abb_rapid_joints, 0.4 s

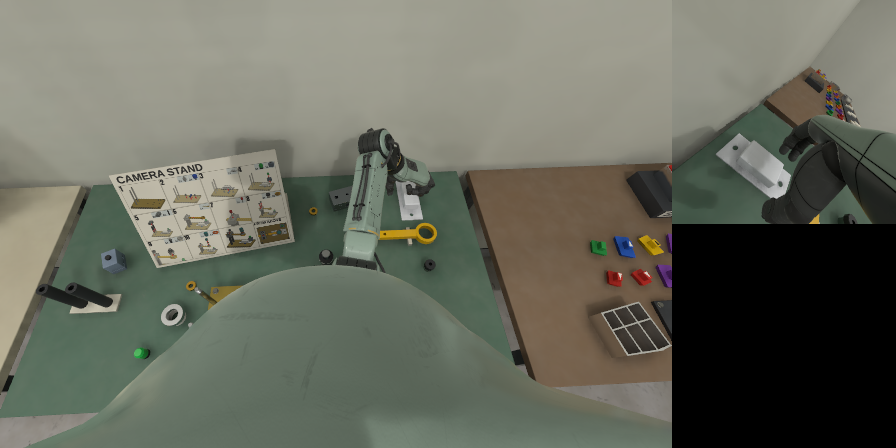R joints 14 26 76 -35 -90 70, 645 -257 93, 0 0 -100, 4 -100 0, 73, tips 20 10 149, 31 102 150, 8 102 150, -13 49 80. Torso joints 780. Base. Camera 98 -5 882, 49 -3 -87, -6 -100 0
MoveAbsJ [14.0,26.3,76.1,-35.3,-90.3,70.0], vmax, fine, tool0;
g_MoveTo 72.9;
Set_thumb [19.6,10.1,148.8];
Set_index [30.7,102.2,149.9];
Set_middle [7.9,101.9,149.5];
Set_ring [-13.4,48.6,79.8];
Set_torso [780.0];
Set_base [0.0,0.0,0.0];

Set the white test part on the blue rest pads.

MoveAbsJ [13.7,26.5,75.5,-35.4,-90.1,70.4], vmax, fine, tool0;
g_MoveTo 72.6;
Set_thumb [19.7,9.9,148.8];
Set_index [30.7,102.4,149.9];
Set_middle [7.9,102.1,149.6];
Set_ring [-13.4,48.6,79.3];
Set_base [9.7,-0.1,-0.8];
